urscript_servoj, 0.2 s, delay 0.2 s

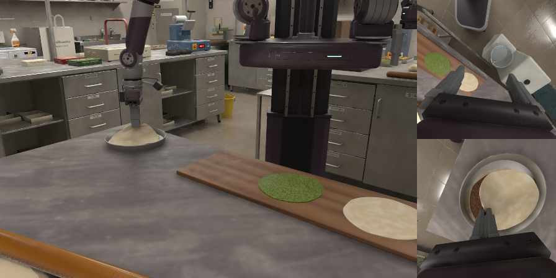R joints 78 47 37 79 9 17 -11, 150 -572 55, 4 1 -100, 97 25 4, 3. L joints 9 9 9 129 0 33 -9, 341 233 302, 0 0 -100, 0 100 0, 94. Torso joints 872. Base. Camera 1292 -108 408, -93 -17 -32, -18 98 -1
servoj([1.3653, 0.8192, 0.6413, 1.3762, 0.1507, 0.3054, -0.1896]) # right
rq_move(247) # right
servoj([0.1631, 0.1511, 0.1649, 2.2432, 0.0022, 0.5838, -0.1651]) # left
rq_move(0) # left
set_torso([0.872])
set_base([0.000, 0.000, 0.0000])

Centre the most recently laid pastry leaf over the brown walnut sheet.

servoj([1.4169, 0.8968, 0.6474, 1.3178, 0.1499, 0.2779, -0.2409]) # right
rq_move(255) # right
servoj([0.1637, 0.1516, 0.1651, 2.2430, 0.0010, 0.5831, -0.1647]) # left
set_base([0.000, 0.000, -0.0002])
